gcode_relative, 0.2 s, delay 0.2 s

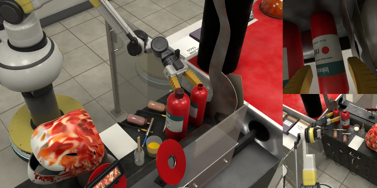R 371 -762 122, -10 -92 -37, 99 -11 0, 73. Camera -337 -1328 1050, 43 55 -71, 78 -63 -2

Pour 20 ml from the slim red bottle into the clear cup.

G91 G1 X-1.2 Y-9.2 Z-15.0 A0.0 B0.0 C0.0 S72.9
